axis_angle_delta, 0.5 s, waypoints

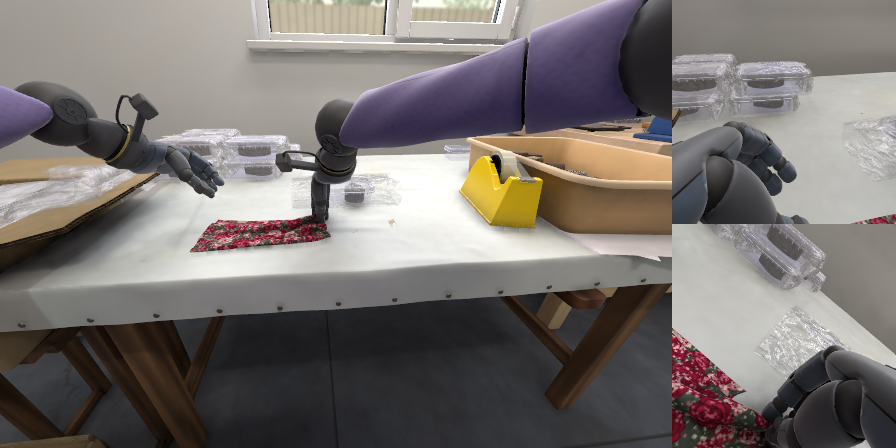R 710 -21 777, 1 6 -100, 100 1 2, 0, tips 16 33 106, 26 42 107, 7 42 107. L 723 181 837, 5 -62 -78, -99 -11 3, 30, tips 16 -18 105, 26 -63 106, 7 -63 106. Head -6 27. Camera 263 -8 989, 88 -9 -47, -10 -100 0

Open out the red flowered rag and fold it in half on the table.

right position: 0.1 0.1 -0.2; rotation: 0.71 0.43 0.55 0.1; thumb: 0.5 3.5 -2.0; index: 0.0 -2.3 -1.7; middle: 0.0 -1.4 -0.8
left position: 0.0 0.0 0.0; rotation: 0.67 -0.65 -0.35 0.1; gripper: 3.0; thumb: 0.0 0.0 0.0; index: 0.0 0.0 0.0; middle: 0.0 0.0 0.0
